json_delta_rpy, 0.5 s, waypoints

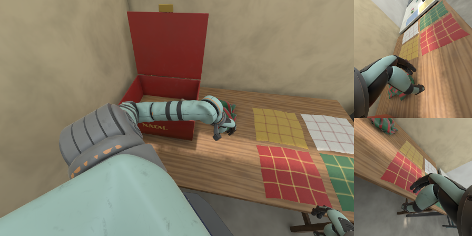R 407 -145 932, 0 0 -100, 91 41 0, 40, tips 12 13 105, 18 66 105, 3 65 105. L 402 231 964, -1 0 -100, -96 27 1, 40, tips 13 -13 104, 18 -65 105, 3 -66 105. Base. Head 54 49. Camera 54 64 1480, 36 54 -76, 81 -58 -3

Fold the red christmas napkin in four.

{"right": {"position": {"x": -8.3, "y": 53.6, "z": -40.3}, "rotation": {"roll": -0.2, "pitch": 0.0, "yaw": -23.2}, "grip": 0.50, "thumb": {"thumb_x": 0.1, "thumb_y": -0.2, "thumb_z": 0.0}, "index": {"index_x": 0.0, "index_y": 0.1, "index_z": 0.0}, "middle": {"middle_x": 0.0, "middle_y": 0.1, "middle_z": 0.0}}, "left": {"position": {"x": -7.5, "y": -147.9, "z": -71.5}, "rotation": {"roll": -0.1, "pitch": -0.3, "yaw": 16.6}, "thumb": {"thumb_x": 0.0, "thumb_y": 0.6, "thumb_z": 0.1}, "index": {"index_x": 0.0, "index_y": -0.3, "index_z": 0.0}, "middle": {"middle_x": 0.0, "middle_y": -0.3, "middle_z": 0.1}}}
